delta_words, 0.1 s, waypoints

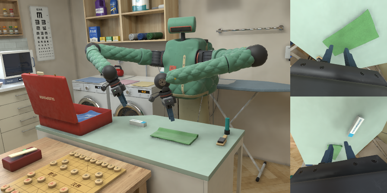R -143 397 1456, 37 93 0, 9 -4 100, 35. L 120 447 1294, 20 98 -6, -12 9 99, 35. Base. Camera 1375, -1 24 97, 100 5 0

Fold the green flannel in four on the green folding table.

R left 15 up 5 away 23 tipnear 8 ccw 23 tipleft 6 L left 32 down 11 away 38 tipnear 4 ccw 18 tipleft 3 B500500500
